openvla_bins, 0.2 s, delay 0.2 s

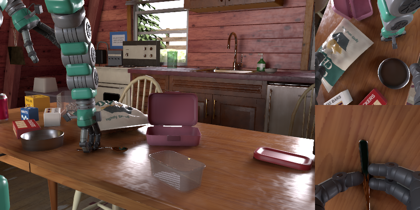R -220 152 994, 7 98 21, 15 -22 96, 6, tips 0 -14 129, 12 9 130, -12 9 131. L -368 -184 1008, 55 79 28, -29 50 -82, 126, tips 0 75 145, 12 -74 147, -12 -74 147. Camera 321, 1 -99 -17

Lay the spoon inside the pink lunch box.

128 121 127 128 128 128 0 128 128 128 128 127 127 128 127 128 128 128 128 128 128 128 255 128 128 128 128 128 128 128 128 128
